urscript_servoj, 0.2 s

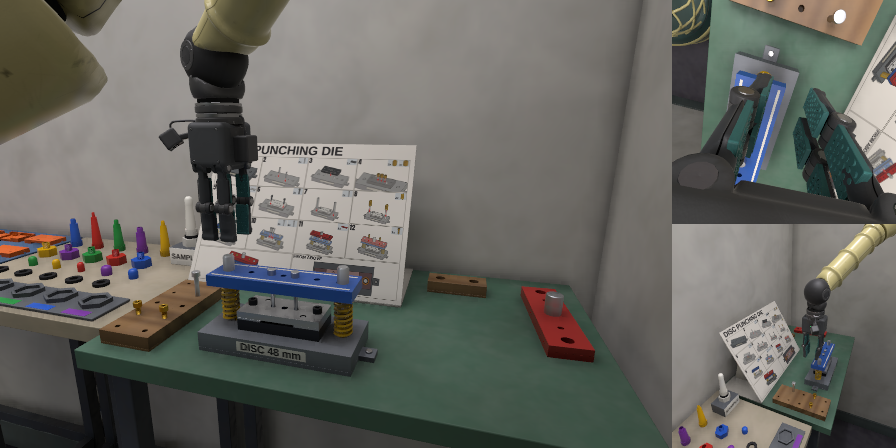R joints 151 36 28 123 -54 -58 -29, 600 -218 962, 0 0 -100, 98 -21 0, 32. Torso joints 523. Base. Camera 21 -428 1114, 97 8 -24, 8 -100 0
servoj([2.6378, 0.6269, 0.4916, 2.1409, -0.9396, -1.0104, -0.5000])
rq_move(182)
set_torso([0.523])
set_base([0.000, 0.000, 0.0000])

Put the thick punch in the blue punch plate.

servoj([2.5671, 0.5403, 0.5450, 2.0805, -0.9050, -0.9732, -0.4766])
set_base([0.000, 0.000, -0.0003])
